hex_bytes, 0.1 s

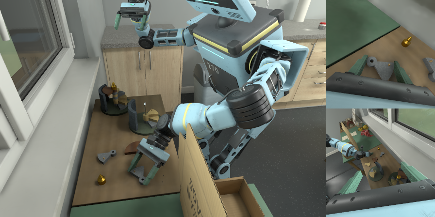R -153 231 996, -15 58 -80, -98 0 19, 110. L -87 623 492, -53 63 -57, -73 0 68, 72. Base. Camera 639, 0 56 83, 100 0 0

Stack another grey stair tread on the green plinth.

8008008008008008000008318147AE7E98028116F2800800800
